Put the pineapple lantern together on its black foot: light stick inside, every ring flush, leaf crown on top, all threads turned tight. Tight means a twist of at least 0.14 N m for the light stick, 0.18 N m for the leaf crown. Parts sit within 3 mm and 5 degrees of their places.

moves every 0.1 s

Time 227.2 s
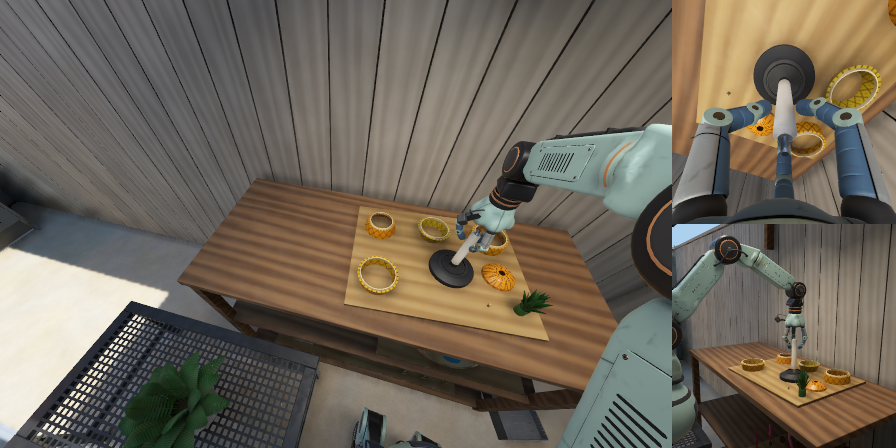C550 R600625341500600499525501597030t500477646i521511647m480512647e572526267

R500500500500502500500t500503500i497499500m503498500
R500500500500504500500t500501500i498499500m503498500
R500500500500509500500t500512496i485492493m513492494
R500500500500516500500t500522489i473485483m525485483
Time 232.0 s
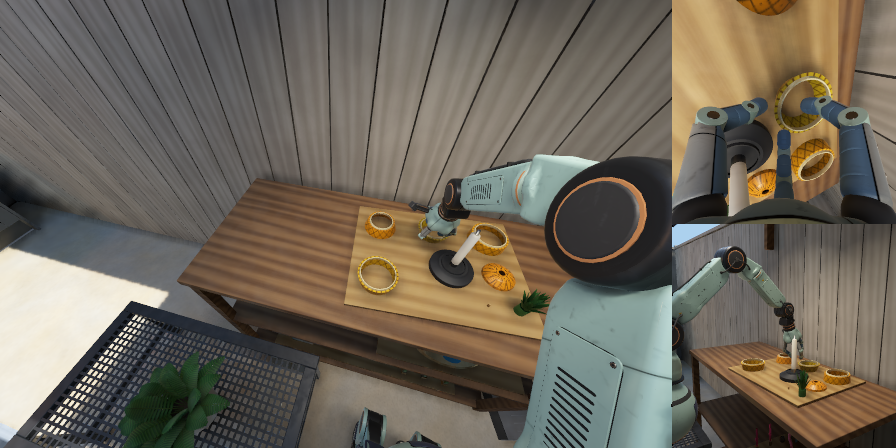C550 R585645367509593535581473552044t500470646i526515646m474515647e566534277

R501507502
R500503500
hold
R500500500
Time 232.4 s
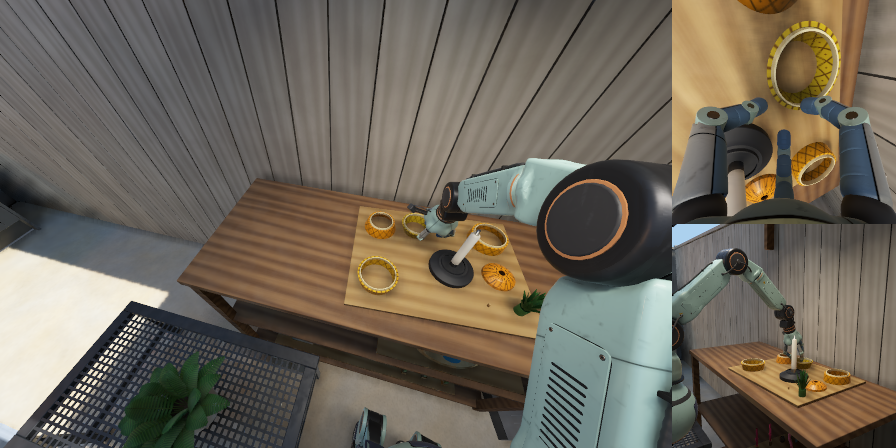C550 R585647368509593535581472552044t500470646i526515646m474515647e566535278

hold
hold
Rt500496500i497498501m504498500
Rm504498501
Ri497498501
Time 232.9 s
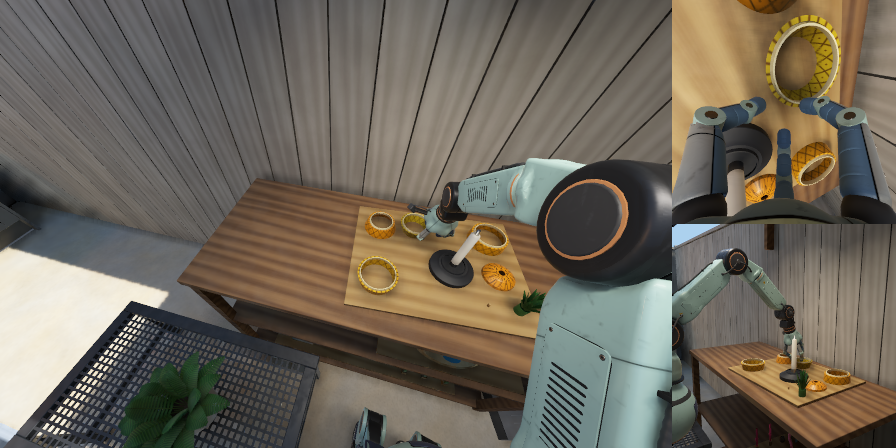C550 R585647368509593535581472552043t500467646i524514647m476514647e566535278

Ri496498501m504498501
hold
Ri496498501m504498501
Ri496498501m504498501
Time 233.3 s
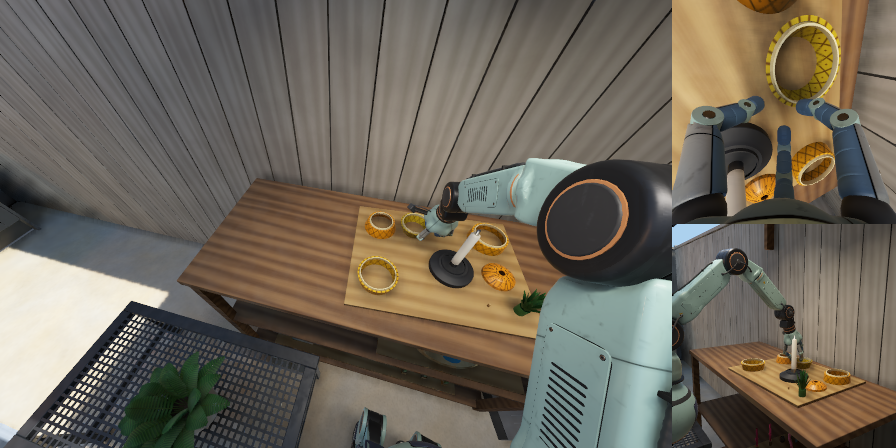C550 R585647368509593535581472552038t500466646i521512648m480512648e566535278

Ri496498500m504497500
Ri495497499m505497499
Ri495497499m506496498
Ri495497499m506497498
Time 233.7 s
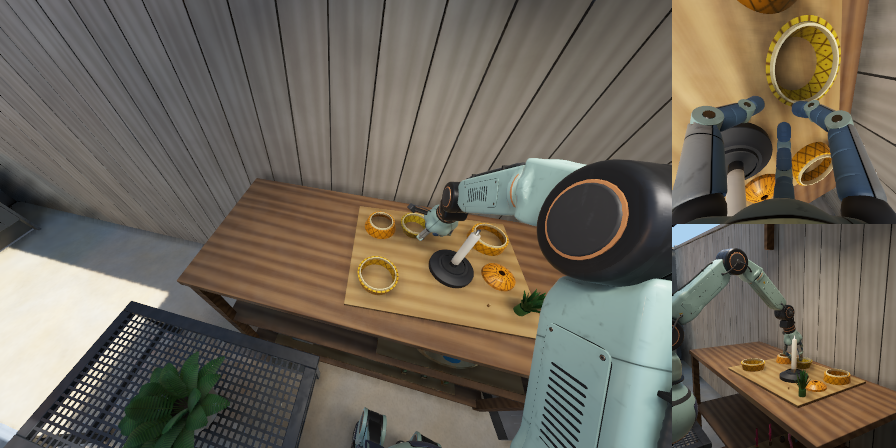C550 R585647368509593535581472552030t500466646i516509648m485509648e566535278

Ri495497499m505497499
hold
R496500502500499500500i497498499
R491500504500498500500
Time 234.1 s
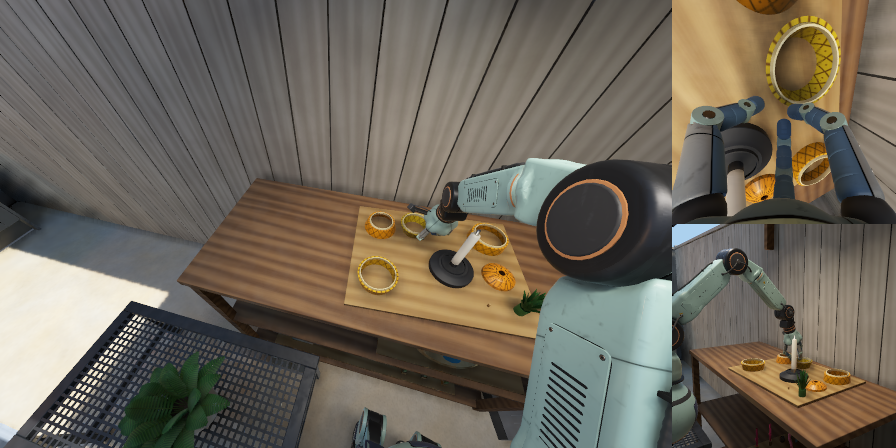C550 R584647368509593535580472553023t500466646i511507647m489506647e566535278

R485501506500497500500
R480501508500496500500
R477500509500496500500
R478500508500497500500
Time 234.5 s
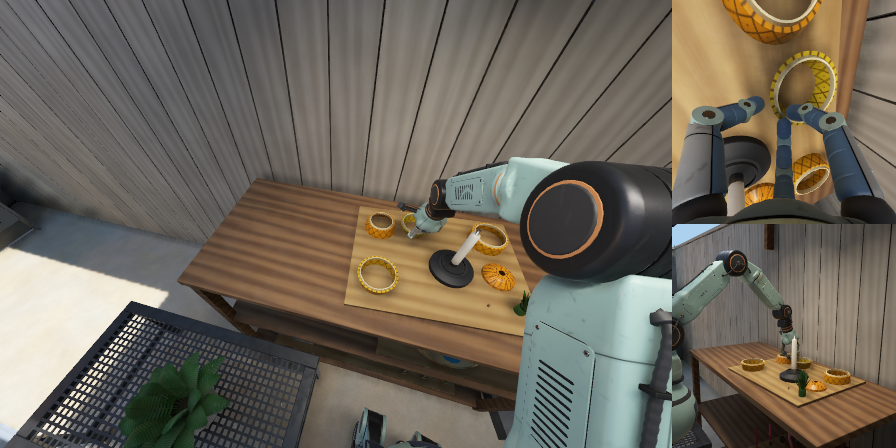C550 R577647372508593535577472557022t500466646i510506647m490506647e563536280

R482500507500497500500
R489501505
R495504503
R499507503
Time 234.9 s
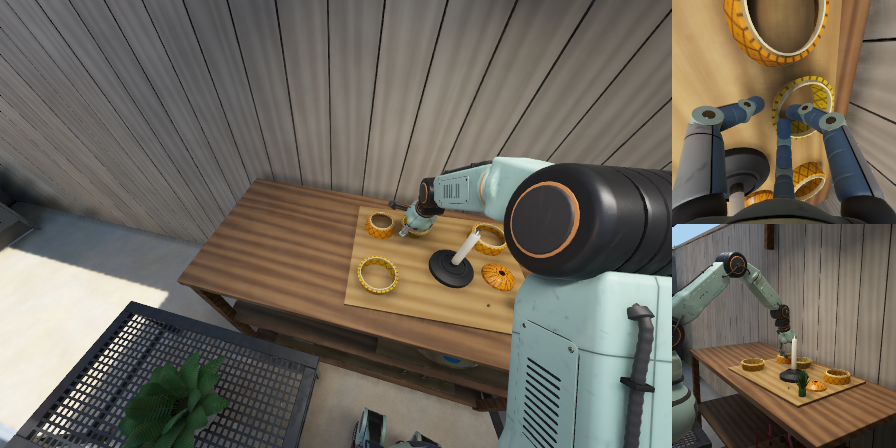C550 R571648374507593535576472559022t500466646i510506647m490506647e561538282

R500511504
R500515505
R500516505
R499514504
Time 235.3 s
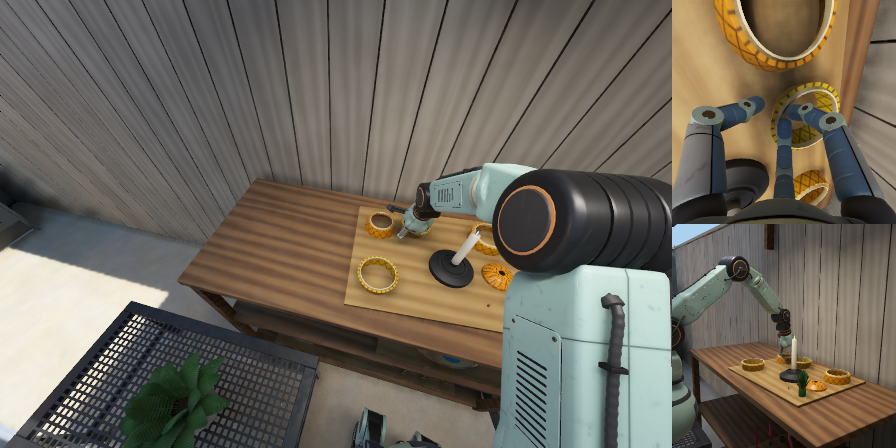C550 R571654376507593535576472559022t500466646i510506647m490506647e561541285

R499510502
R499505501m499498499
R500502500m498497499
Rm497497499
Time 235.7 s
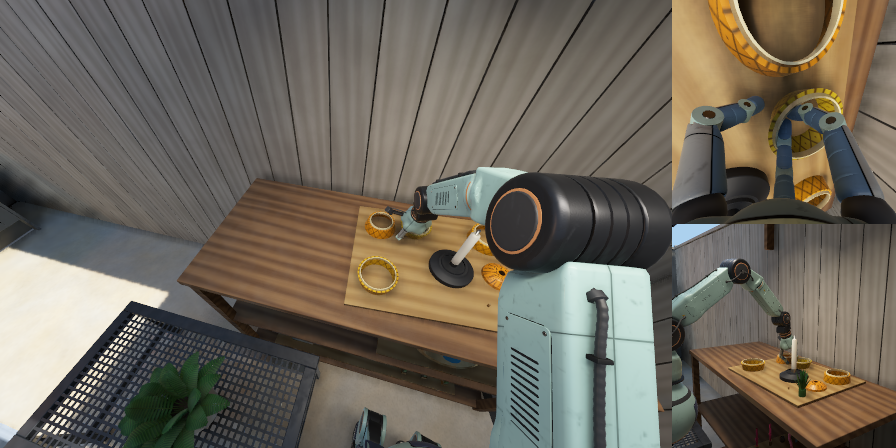C550 R571657377507593535576472559021t500466646i510506647m491505646e561543286

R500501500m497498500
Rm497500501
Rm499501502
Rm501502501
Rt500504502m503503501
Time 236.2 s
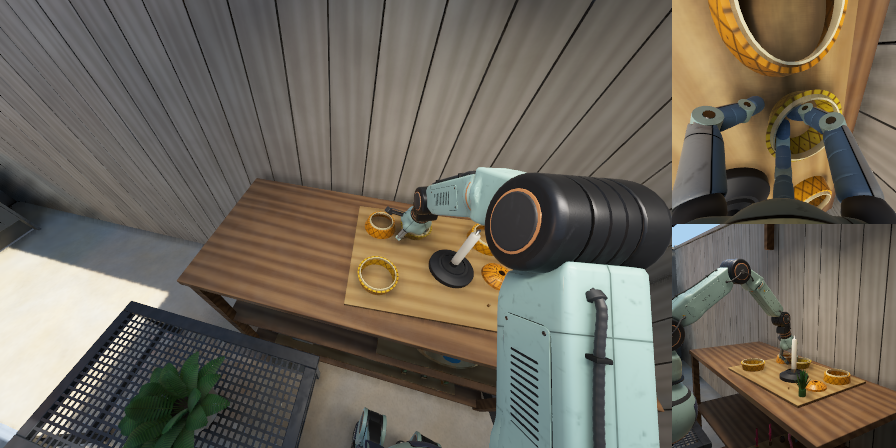C550 R571657377507593535576472559022t500466646i510506647m489506647e561543286

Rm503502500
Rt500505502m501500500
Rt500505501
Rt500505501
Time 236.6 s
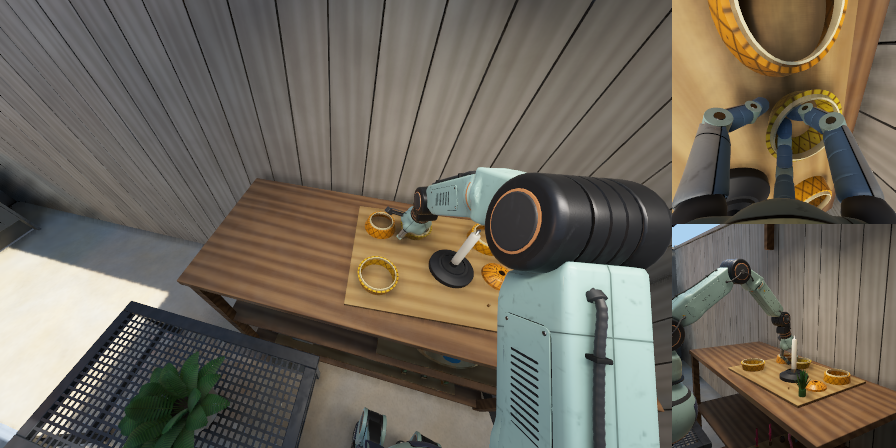C550 R571657377507593535576472559018t500472649i510506647m490506647e561543286

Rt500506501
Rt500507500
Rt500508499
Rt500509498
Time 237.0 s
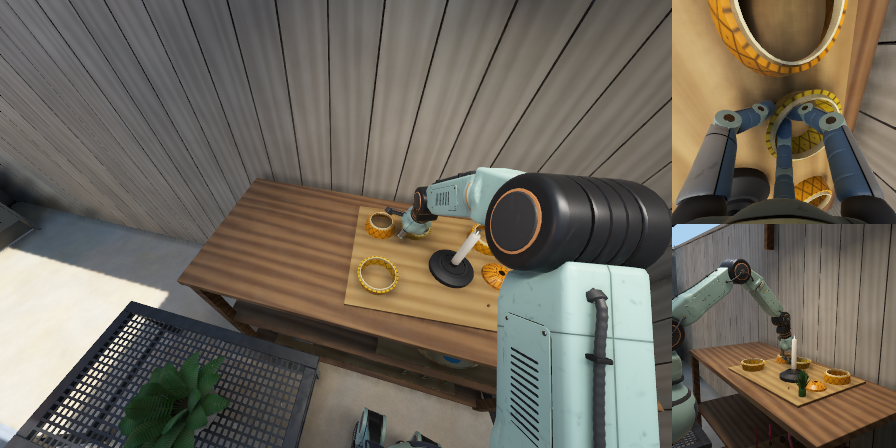C550 R571657377507593535576472559012t500480649i510506647m490506647e561543286

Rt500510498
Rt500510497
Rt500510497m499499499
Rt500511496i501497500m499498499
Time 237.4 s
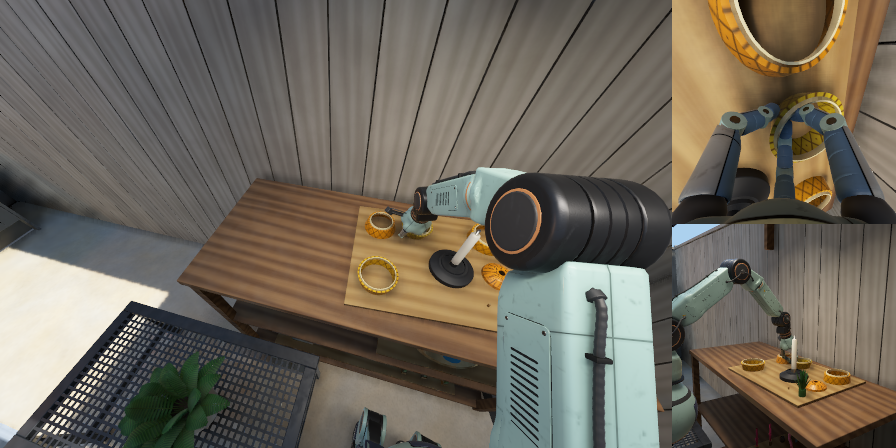C550 R571657377507593535576472559009t500486648i509508647m490507647e561543286

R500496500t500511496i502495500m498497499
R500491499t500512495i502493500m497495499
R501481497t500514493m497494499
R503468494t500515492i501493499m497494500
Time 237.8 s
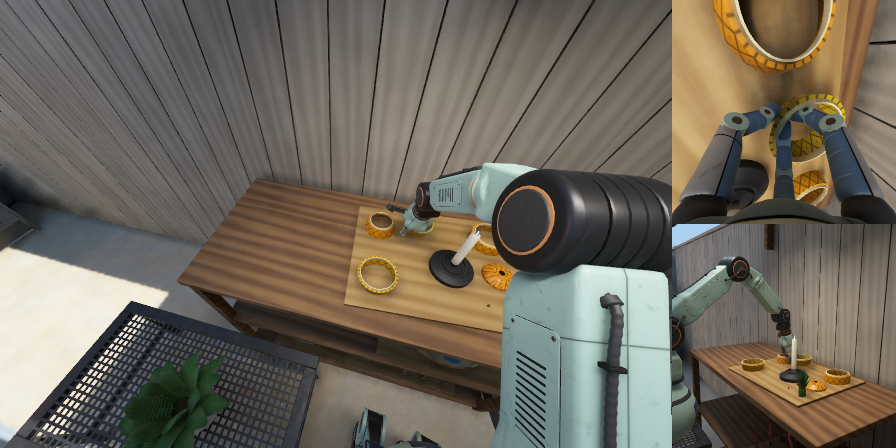C550 R571651376507593535576472559008t500487648i509508647m490505645e561541284

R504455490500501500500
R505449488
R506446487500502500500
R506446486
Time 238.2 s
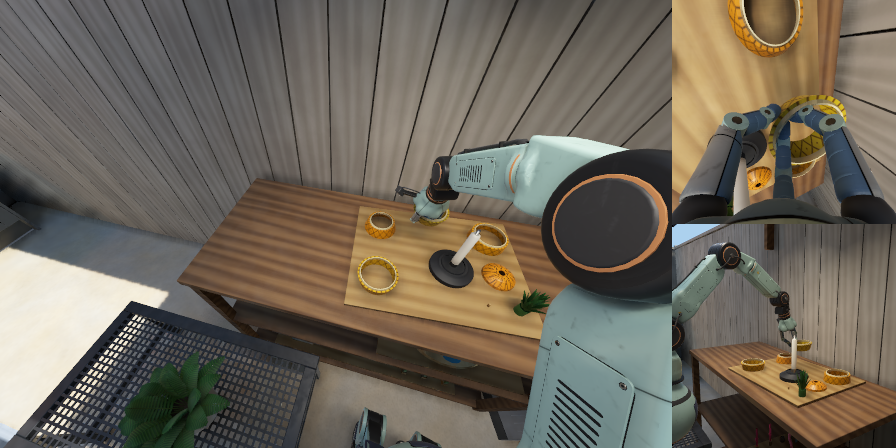C550 R573629370507593536577472557007t500488648i508508646m489505646e561529273

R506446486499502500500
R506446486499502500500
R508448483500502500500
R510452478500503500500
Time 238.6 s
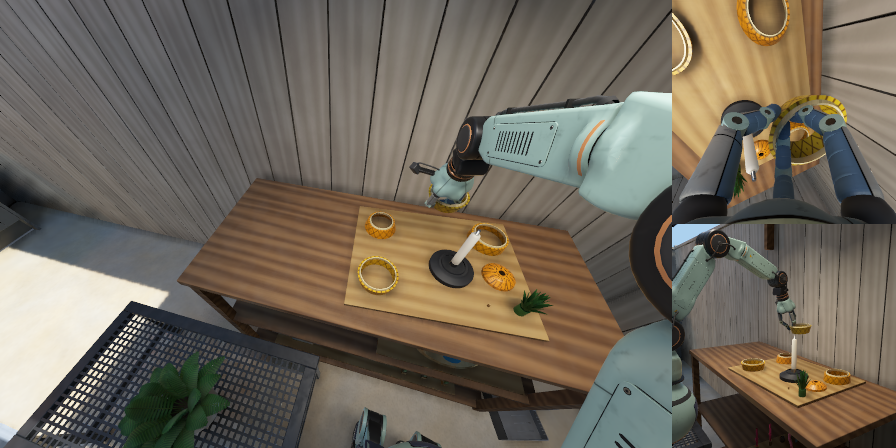C550 R576606363508593535579473555007t500488648i508508646m490505646e561520261

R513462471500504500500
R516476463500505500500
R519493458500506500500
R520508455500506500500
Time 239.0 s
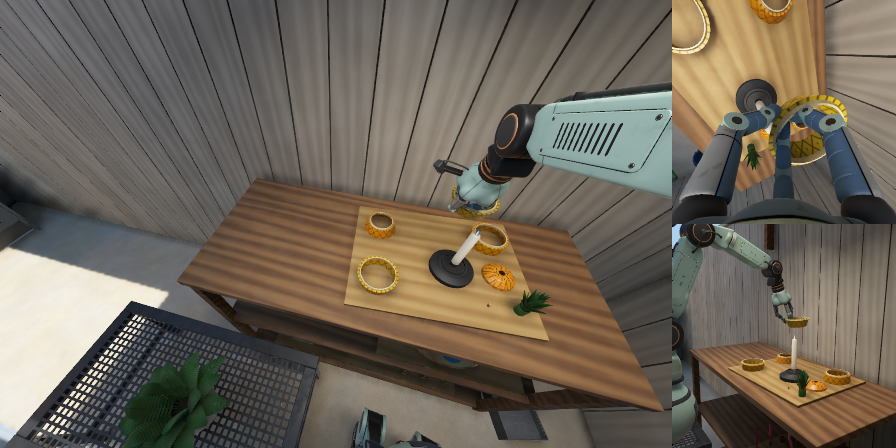C550 R584598347510593535583473548007t500488648i508508646m490505646e561512245

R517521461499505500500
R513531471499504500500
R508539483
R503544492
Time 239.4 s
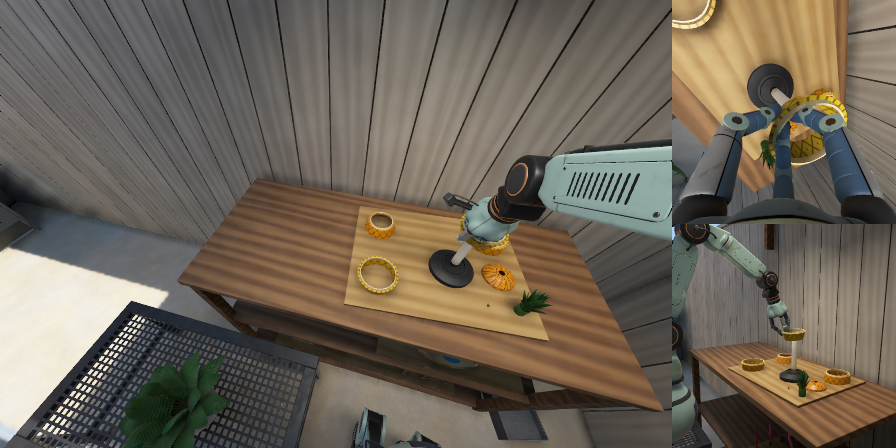C550 R588612335511593534585473545007t500488648i508508646m490505646e561510240

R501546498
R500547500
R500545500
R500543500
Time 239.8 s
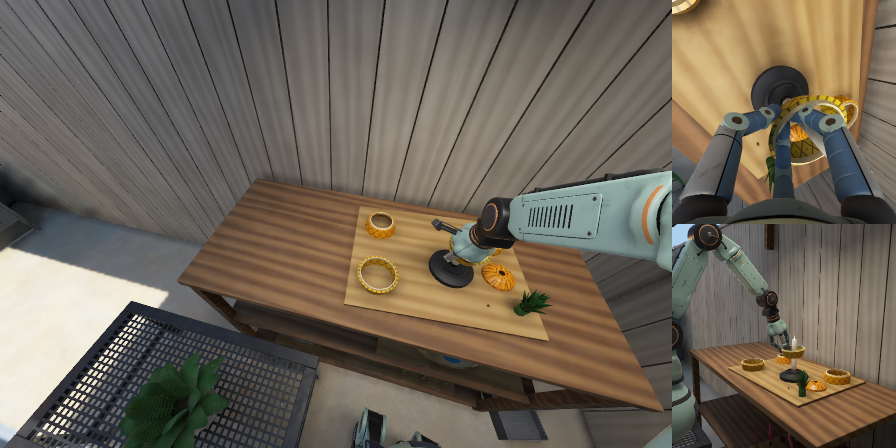C550 R588630335512593534585473545007t500488648i508508646m490505646e564515250

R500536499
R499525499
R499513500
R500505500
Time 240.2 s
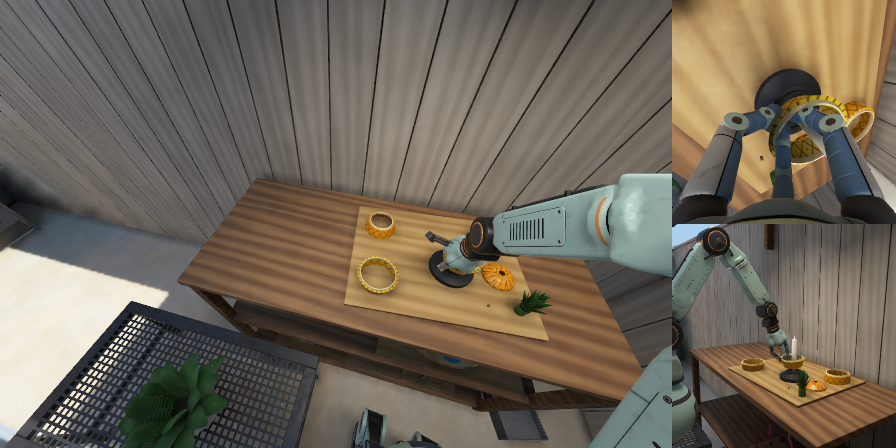C550 R588642335512593534585473545007t500488648i508508646m490505646e566519257

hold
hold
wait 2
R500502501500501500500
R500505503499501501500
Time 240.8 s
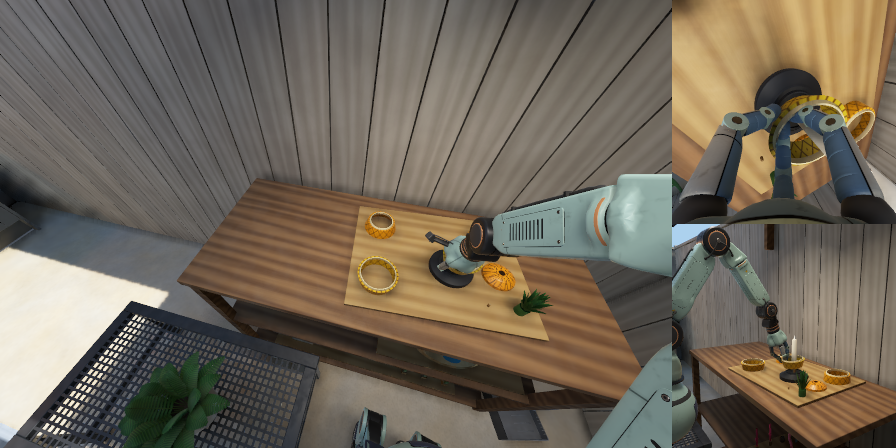C550 R588643335512593534586473544007t500488648i508508646m490505646e566519258

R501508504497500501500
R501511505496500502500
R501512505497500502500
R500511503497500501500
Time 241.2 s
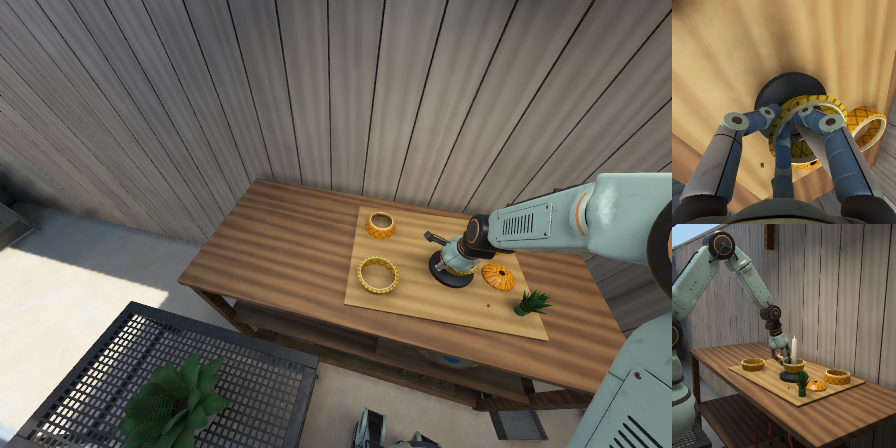C550 R589648337509595529586478545007t500488648i508508646m490505646e568522263

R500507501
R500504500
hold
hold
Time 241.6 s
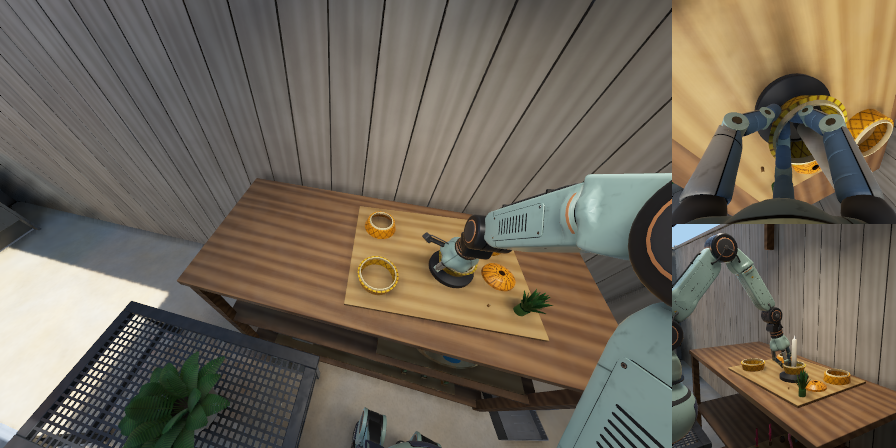C550 R589650338509596528586479546007t500488648i508508646m490505646e568524265

R501501500t500504498i501497500m500501500
R502501500t500499500i500501500m499500500
R503501501t500498500i502501500m498501500
R504500501t500497499i504502500m495501500
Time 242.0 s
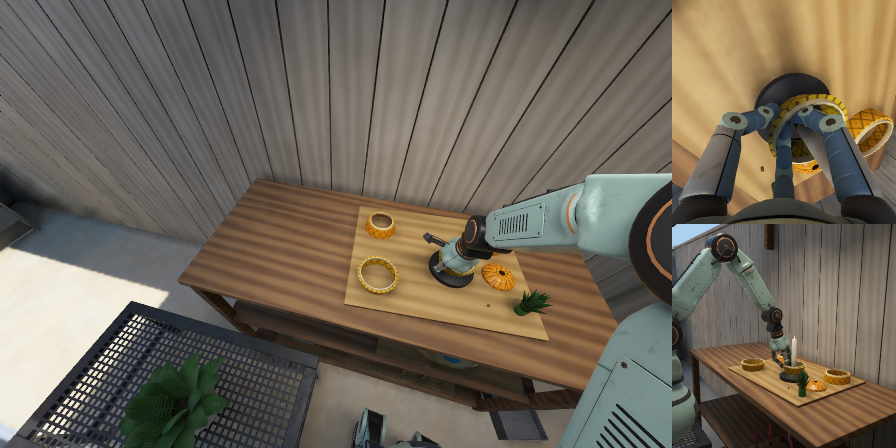C550 R589650338509596528586479546009t500485648i508508646m490506646e568524265

R503494500t500490498i510504500m489505500
R500488498500499500500t500484497i514506500m482510500
R491483493500497500500t500484498i513505501m486509501
R480480489500493499500t500494500m494505501
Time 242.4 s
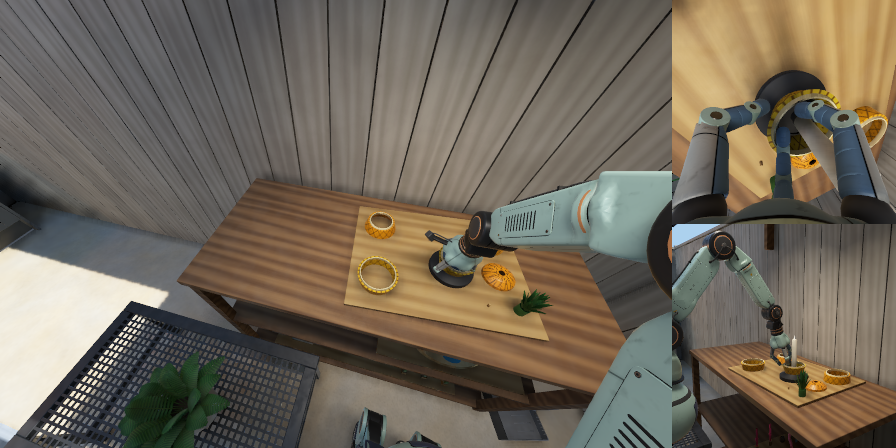C550 R588645336508596528585479547038t500470646i520513646m475513646e567521261

R466483484500489499500t500501501
R456490481500485499500i502500500m502499500
R450494480500483498500
R448496479500482498500t500501500
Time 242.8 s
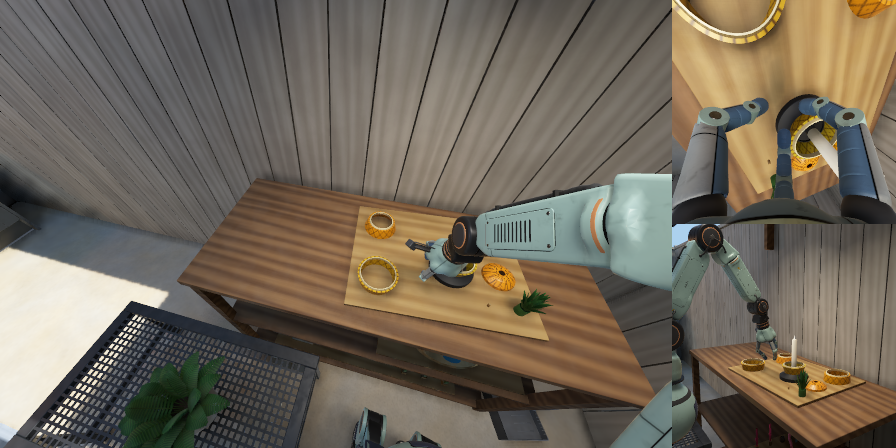C550 R570640329505595530573476564041t500471647i524514647m475514647e560515252

R448497479500482498500
R447497479500482499500
R448500480500482499500
R451504482501483499500
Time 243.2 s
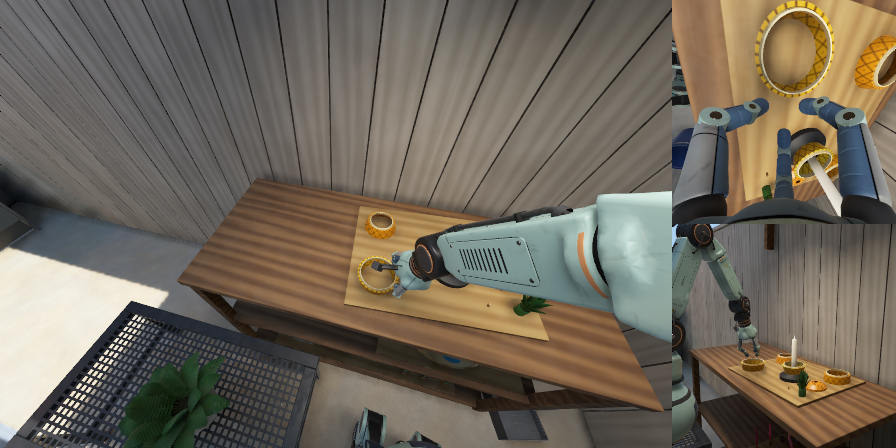C550 R548639320500595531552474581040t500472647i524514647m476514647e555512246

R460511489501486499500
R469518495500490499500
R481519500500494500500
R492514502
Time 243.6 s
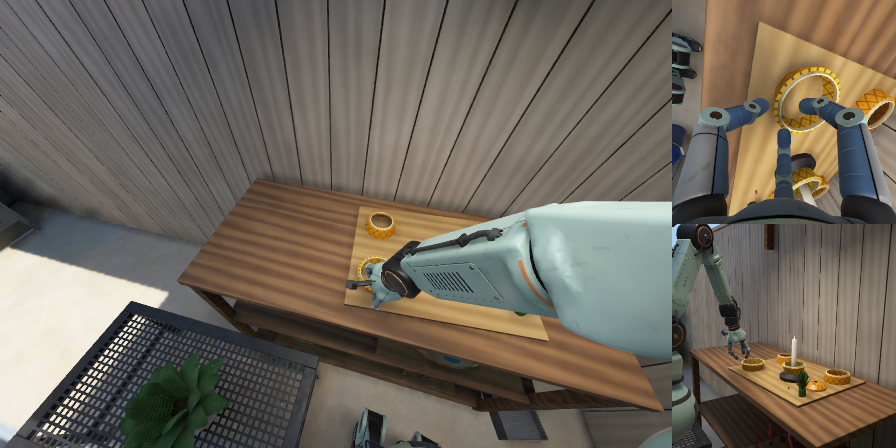C550 R535644318497595532539472588040t500472647i524514647m476514647e551514250

R497508501
R499503500
hold
hold
hold
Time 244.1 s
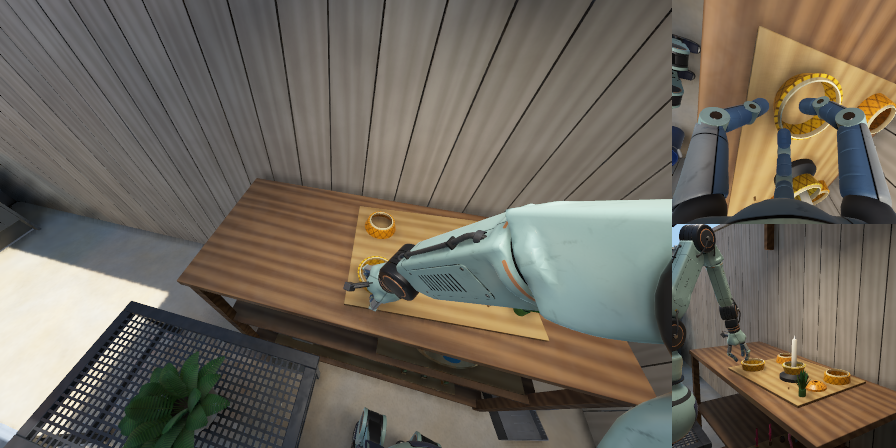C550 R533647318496595532538472588040t500472647i524514647m476514647e550515252

Rt500495500i497498501m503498501
hold
Ri497498501m504498501
Rt500498500i496498501m504498501
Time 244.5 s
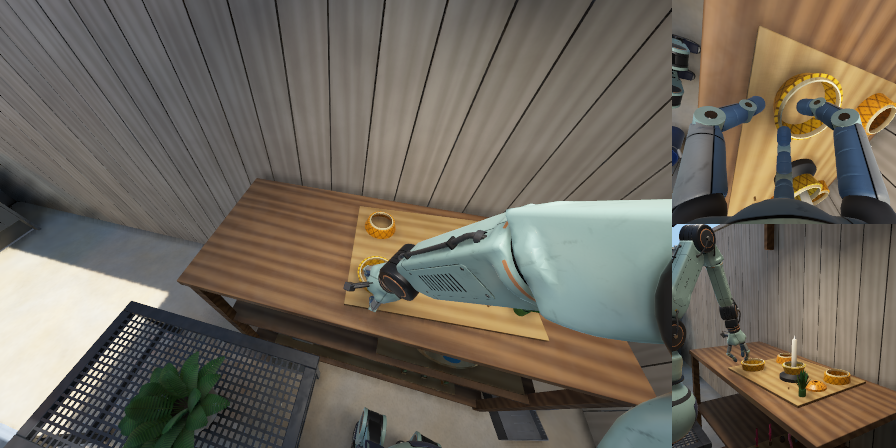C550 R533647318496595532538472588039t500467647i522513648m478513648e550515252

Ri496498501m504498501
Rm504498501
Ri495497500m505497500
Ri495497499m505497499
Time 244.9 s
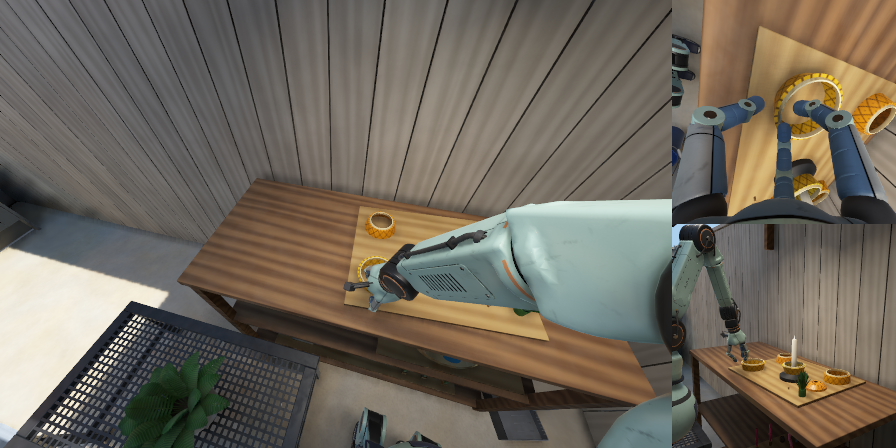C550 R533647318496595532538472588032t500466647i517510649m484510649e550515252

Ri494496499m506496499
Ri494496498m506497498
hold
Rm502499499
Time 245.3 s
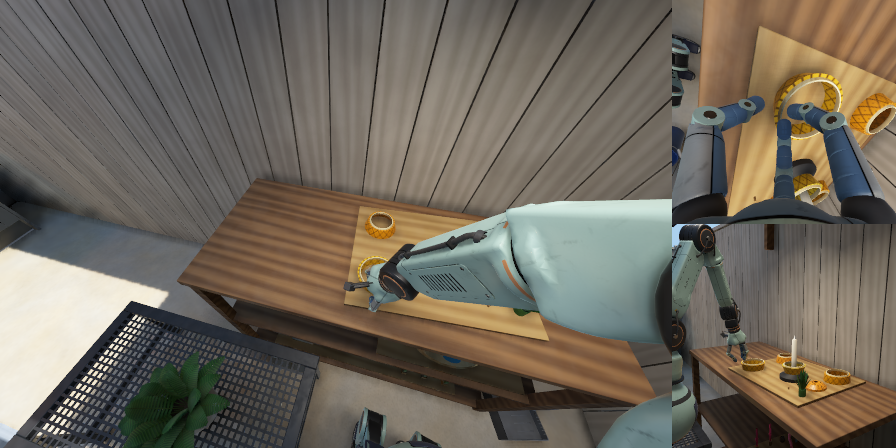C550 R533647318496595532538472588023t500466647i511506647m489507647e550515252

R500501500
R500503502
R500507503
R499512506499499499500
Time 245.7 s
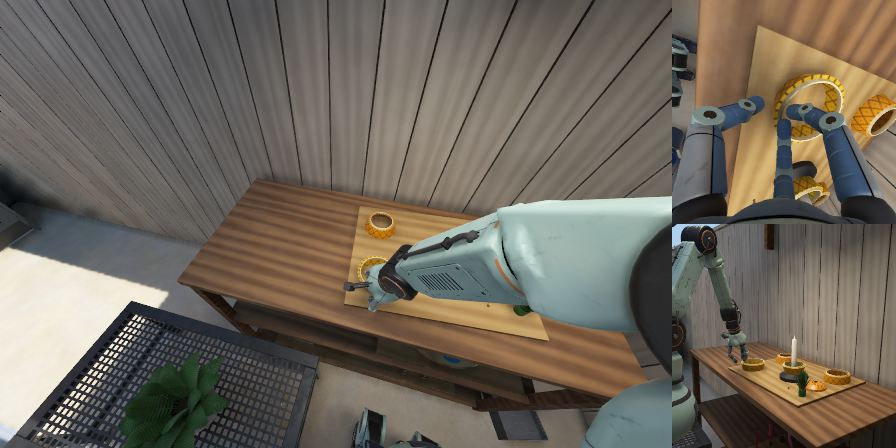C550 R533648319496595532538472588022t500466647i510506647m490506647e550516254

R498515507
R498516506
R498514504
R499510502499500500500m499498500
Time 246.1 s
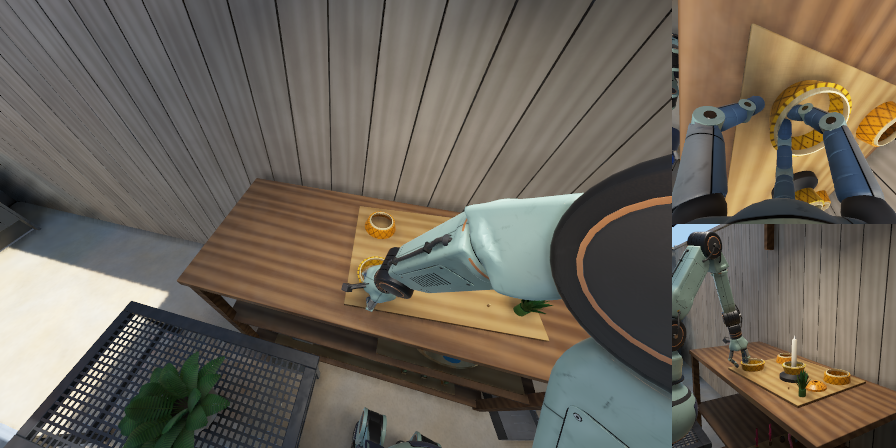C550 R533656321497595531537472589022t500466647i510506647m490507647e548519261

R499506501
Rm500499500
Rm500499500
hold
Rm500498500
Rt500507500
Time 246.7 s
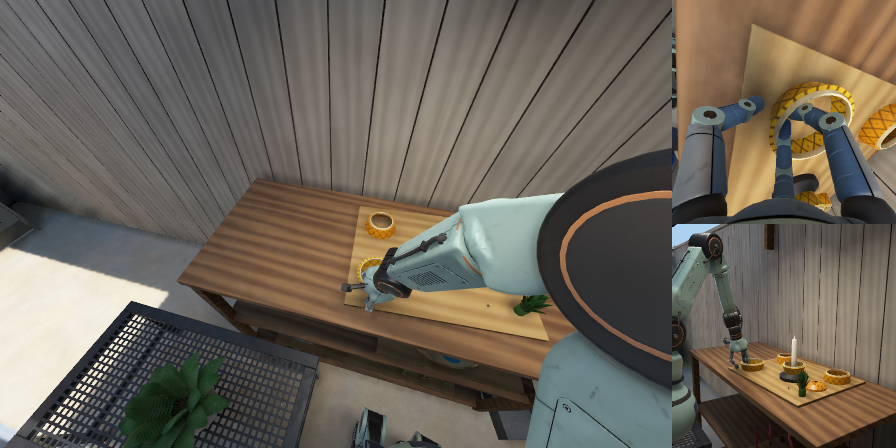C550 R532657322497595530537473589022t500466647i510506647m490506647e547520262

Rt500505502
Rt500505502m500499500
Rt500505501m501500500
Rt500505501m500501500
